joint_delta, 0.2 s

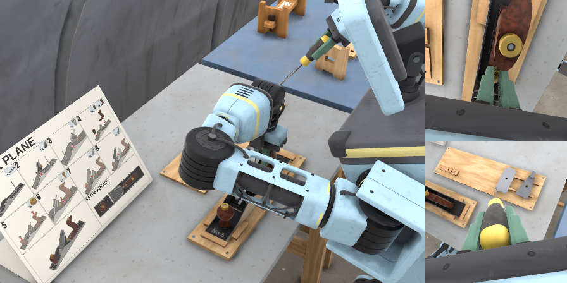R joints 131 85 -74 133 -78 72 17, 421 -296 263, 53 38 -76, 57 -82 -1, 29. L joints 129 19 -99 111 -81 81 1, 409 28 94, 0 0 -100, -100 -1 0, 8. Torso joints 406. Base. Camera -51 990 1025, 42 -65 -63, -84 -54 0

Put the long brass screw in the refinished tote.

R500500500500500500500471 L494503494501491495499498 B500500500
